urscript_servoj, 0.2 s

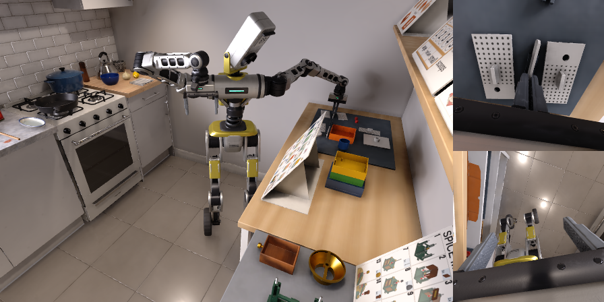R joints 137 44 -106 107 -54 97 -119, 364 -173 1185, 0 0 -100, 0 -100 0, 110. L joints 77 139 -118 54 -59 69 -123, -195 700 915, 0 0 -100, -49 -87 0, 3. Torso joints 429. Base. Camera 1391 -141 1632, -84 6 -53, 7 100 0
servoj([2.3843, 0.7599, -1.8520, 1.8636, -0.9363, 1.6956, -2.0818]) # right
rq_move(0) # right
servoj([1.3511, 2.4262, -2.0514, 0.9358, -1.0348, 1.1976, -2.1537]) # left
rq_move(248) # left
set_torso([0.429])
set_base([0.000, 0.000, 0.0000])

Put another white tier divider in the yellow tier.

servoj([2.3839, 0.7610, -1.8523, 1.8636, -0.9369, 1.6956, -2.0827]) # right
servoj([1.3241, 2.4362, -2.0308, 0.9591, -1.0288, 1.2034, -2.1434]) # left
rq_move(254) # left
set_base([0.000, 0.000, -0.0005])
